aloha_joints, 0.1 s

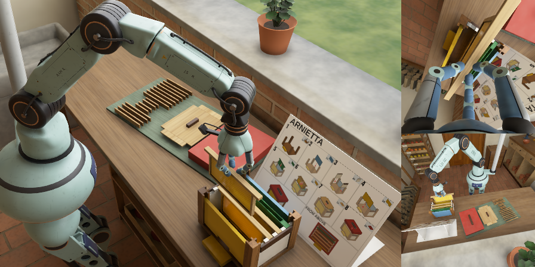R joints 38 34 80 4 62 -55, 454 -352 276, 0 1 -100, 96 26 0, 18, tips 0 -16 148, 14 10 147, -14 10 147. Torso joints 315. Base. Camera 81 -1082 1131, 27 70 -66, 93 -36 0
[0.667, 0.597, 1.395, 0.066, 1.089, -0.962, 0.13, 0.000, -0.016, 0.148, 0.014, 0.010, 0.147, -0.014, 0.010, 0.147, 0.315, 0.000, 0.000, 0.000]

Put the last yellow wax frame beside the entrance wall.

[0.717, 0.657, 1.299, 0.063, 1.122, -1.007, 0.02, 0.000, 0.002, 0.138, 0.007, -0.003, 0.141, -0.007, -0.002, 0.141, 0.315, 0.000, 0.000, 0.000]
